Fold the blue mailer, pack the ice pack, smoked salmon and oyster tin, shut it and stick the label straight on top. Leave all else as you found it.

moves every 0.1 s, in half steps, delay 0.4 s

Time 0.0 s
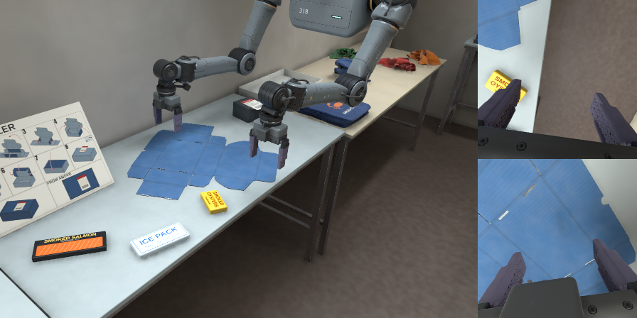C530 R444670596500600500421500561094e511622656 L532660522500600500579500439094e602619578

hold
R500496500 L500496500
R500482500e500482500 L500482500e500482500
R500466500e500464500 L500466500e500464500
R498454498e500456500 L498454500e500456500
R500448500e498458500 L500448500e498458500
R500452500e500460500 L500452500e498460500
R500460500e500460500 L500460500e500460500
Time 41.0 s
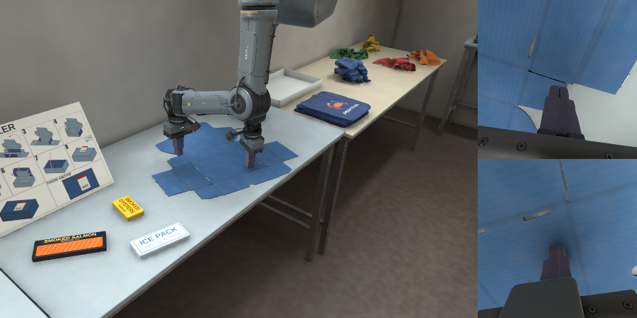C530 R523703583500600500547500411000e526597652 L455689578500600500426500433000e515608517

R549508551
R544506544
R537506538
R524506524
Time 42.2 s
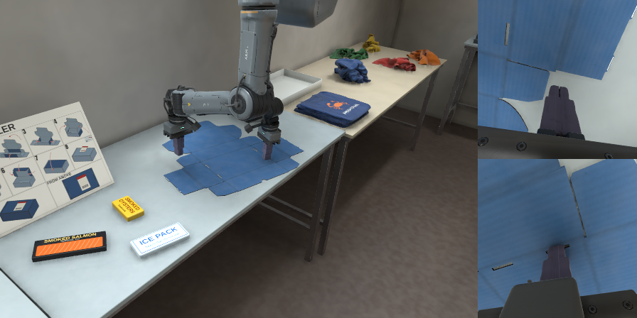C530 R540702601500600500547500412000e531594670 L455689578500600500426500433000e515608517

R498494568500564500500 L496506504500504500500
R497506572500564500500 L494506503500504500500
R497510574500562500500 L493504505500504500500
R497508572500562500500 L496504504500504500500
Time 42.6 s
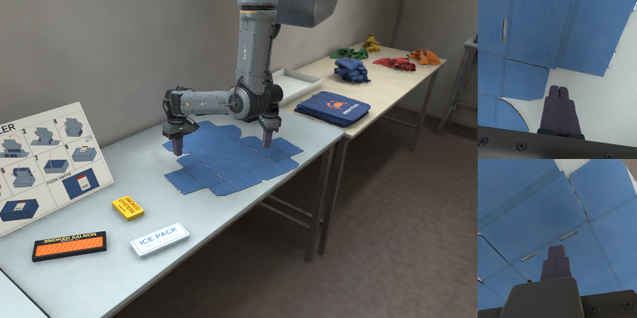C530 R539691607500600500523500403000e536591680 L454690580500600500424500435000e513608517

R499506572500564500500 L496506504500504500500
R499504572500564500500 L496506504
R497502572500562500500e543472534 L496504504500502500500
R498500566500556500500 L496502504500504500500
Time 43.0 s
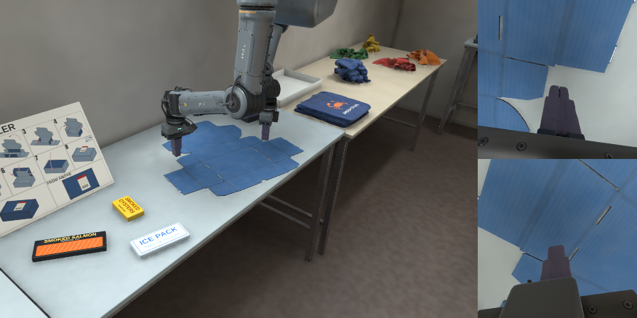C530 R539692623500600500474500403000e548586693 L453691580500600500422500438000e511608518

R496498558502548500500 L496502502
R501498534502530500500
L500502500
hold
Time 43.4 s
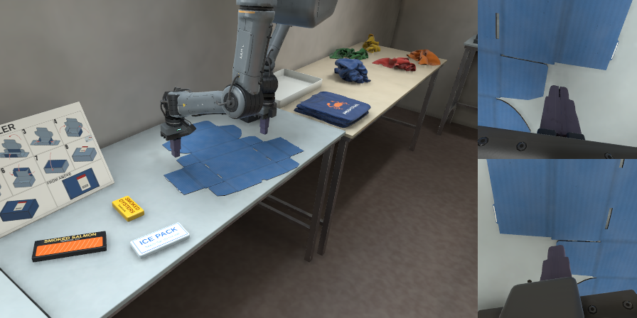C530 R538693639501600499432500427000e560580702 L452692581500600500420500439000e510608519

hold
R500522500 L500522500
R500544500 L500544500
R498546498 L498544498
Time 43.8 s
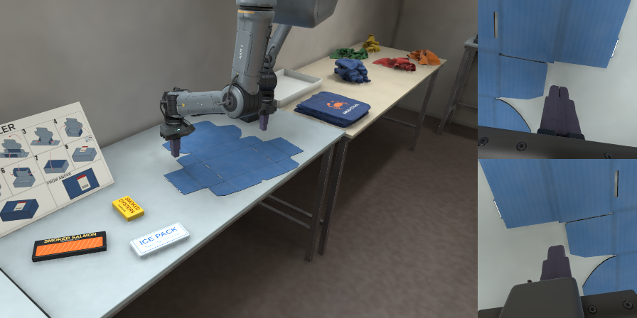C530 R538693646500600500420500441000e565577705 L452693581500600500420500440000e509608519

R498536500 L498536500
R500524500 L500526500
R502516500 L500514500
R500508500 L500506500
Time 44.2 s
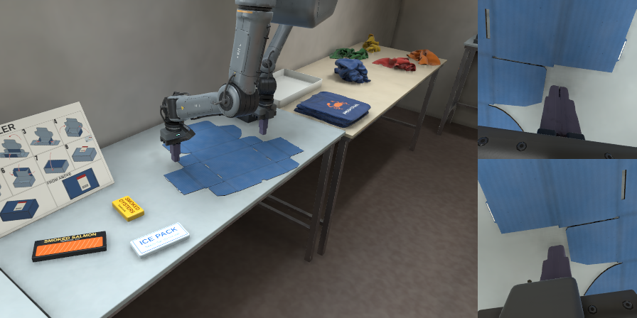C530 R538699645501600500420501440000e564580703 L452699581500600500420500440000e507608520

hold
hold
R491504493 L509500507
R481502486 L517500514
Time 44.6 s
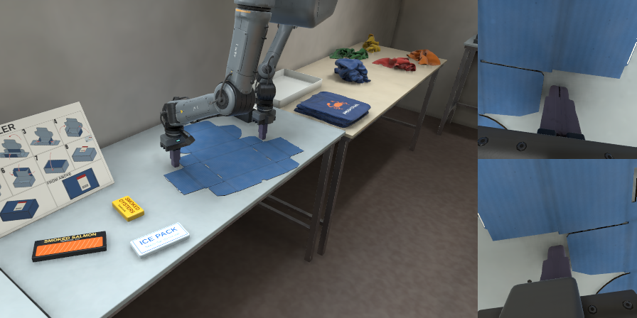C530 R538703645500600500420500440000e562582700 L452703581500600500420500440000e504608521

R479500484 L513498509
R487494491 L502492500
R487474491 L506474505500502500500
R487454493 L511456509
